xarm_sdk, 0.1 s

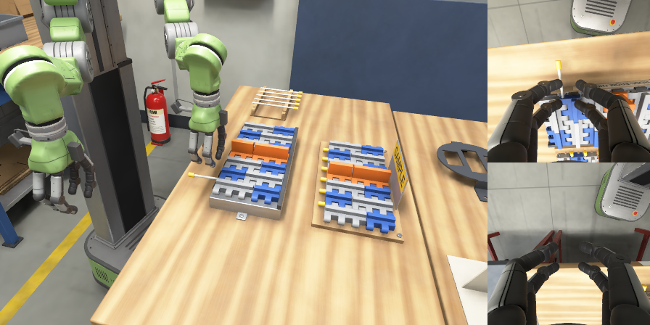R 343 -475 971, 0 0 -100, -25 97 0, 31, tips 19 -24 147, 18 24 147, -18 23 147, -18 -24 146. L 476 -183 945, 0 0 -100, -14 99 0, 19, tips 19 18 147, 18 -18 147, -18 -18 146, -18 17 147. Base. Camera 877 -775 1434, -37 73 -58, 88 47 3
right.set_servo_cartesian([343.0, -475.1, 971.4, -179.9, -0.1, -165.5])
right.set_gripper_position(211)
right.move_thumb(18.5, -23.6, 146.7)
right.move_index(18.4, 23.7, 146.5)
right.move_middle(-18.4, 23.3, 146.6)
right.move_ring(-18.4, -24.0, 146.4)
left.set_servo_cartesian([475.5, -182.6, 944.6, -179.8, 0.0, -172.2])
left.set_gripper_position(130)
left.move_thumb(18.5, 17.7, 146.5)
left.move_index(18.4, -17.6, 146.6)
left.move_middle(-18.4, -17.6, 146.4)
left.move_ring(-18.4, 17.3, 147.0)
base.move(0.0, 0.0, 0.0)

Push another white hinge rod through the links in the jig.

right.set_servo_cartesian([342.9, -474.6, 971.8, -179.8, -0.1, -165.5])
right.set_gripper_position(208)
right.move_index(18.4, 23.2, 146.4)
right.move_middle(-18.4, 23.3, 146.5)
right.move_ring(-18.4, -23.4, 146.7)
left.set_servo_cartesian([476.4, -140.1, 963.0, -179.9, -0.3, -187.1])
left.set_gripper_position(133)
left.move_thumb(18.5, 18.4, 146.9)
left.move_index(18.4, -18.6, 146.9)
left.move_middle(-18.4, -17.7, 146.3)
left.move_ring(-18.4, 18.1, 147.0)
base.move(0.1, 0.0, 0.0)
